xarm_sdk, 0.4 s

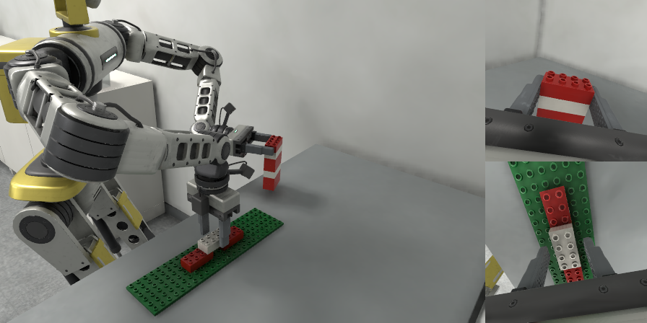R 359 -236 52, 1 0 -100, 73 -69 0, 50. L 503 26 145, 94 -35 0, -35 -94 0, 63. Base. Camera 410 -898 570, 1 89 -46, 100 -1 1
right.set_servo_cartesian([359.3, -235.6, 51.7, 179.8, -0.3, 46.7])
right.set_gripper_position(390)
left.set_servo_cartesian([502.9, 25.7, 144.7, -82.2, -89.9, -118.4])
left.set_gripper_position(489)
base.move(0.0, 0.0, 0.0)

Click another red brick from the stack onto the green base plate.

right.set_servo_cartesian([390.1, -179.0, 110.8, 179.7, 0.0, 52.1])
left.set_servo_cartesian([502.7, 25.8, 144.6, -61.0, -89.9, -139.6])
left.set_gripper_position(409)
base.move(0.2, -0.1, 0.0)
